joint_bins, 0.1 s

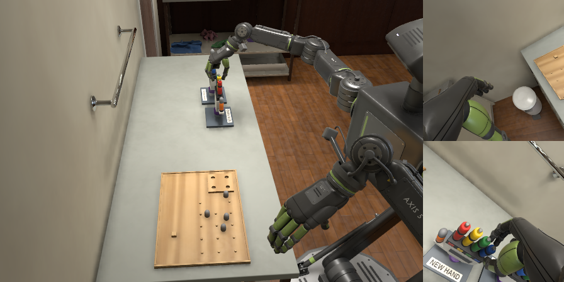R joints 87 99 -78 63 104 -64 -28, 340 -729 188, 2 0 -100, 98 -19 2, 29, tips 15 25 125, 24 69 125, 6 69 125, -10 40 66, -21 39 59. L joints 99 54 -62 114 77 -101 55, 456 223 336, 0 0 -100, -100 0 0, 96, tips 15 12 123, 21 -106 124, 4 -106 125, -13 -107 122, -28 -104 102. Torso joints 340. Base. Camera 758 646 949, -21 -76 -61, -96 28 -1

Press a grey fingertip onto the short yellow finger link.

129 127 133 127 125 123 129 78 128 128 128 128 128 128 128 128 128 128 128 128 128 128 128 128 128 128 128 128 128 128 255 128 128 128 128 128 128 128 128 128 128 128 128 128 128 128 128 128 128 128
